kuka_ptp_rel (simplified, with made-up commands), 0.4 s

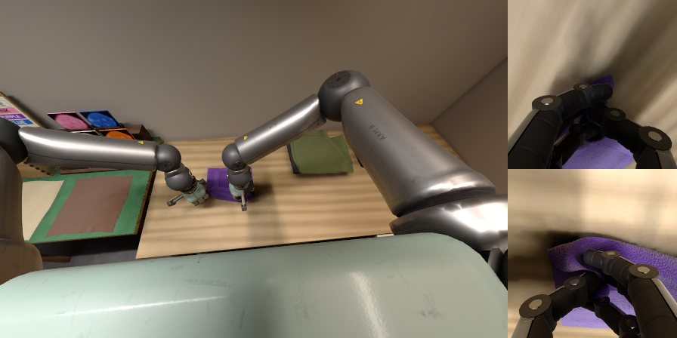R joints 89 2 -122 102 -60 -18 91, 429 15 800, 18 0 -98, -13 99 -2, 0, tips 0 -2 142, 23 1 146, 0 16 149, -23 -11 140. L joints 88 40 -124 119 -56 -27 12, 427 196 803, 17 0 -99, 86 49 15, 0, tips 0 7 142, 23 9 140, 0 -10 150, -23 4 145. Torso joints 767. Base. Head -5 58. Camera 124 -5 1479, 53 -5 -85, -9 -100 0

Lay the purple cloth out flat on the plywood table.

R: PTP_REL {A1 -0.05, A2 0.35, A3 0.27, A4 -0.15, A5 -0.02, A6 1.31, A7 -0.70}
R: GRIP(31.7)
R: SET_thumb({thumb_x 0.0, thumb_y -47.4, thumb_z 14.7})
R: SET_index({index_x 0.0, index_y 40.3, index_z 8.1})
R: SET_middle({middle_x 0.0, middle_y 35.6, middle_z 7.2})
R: SET_ring({ring_x 0.0, ring_y 41.2, ring_z 6.6})
L: PTP_REL {A1 -0.06, A2 0.55, A3 0.05, A4 0.10, A5 0.16, A6 0.63, A7 -0.35}
L: GRIP(31.9)
L: SET_thumb({thumb_x 0.0, thumb_y 42.8, thumb_z 14.4})
L: SET_index({index_x 0.0, index_y -38.7, index_z 6.4})
L: SET_middle({middle_x 0.0, middle_y -43.4, middle_z 8.8})
L: SET_ring({ring_x 0.0, ring_y -37.2, ring_z 7.4})
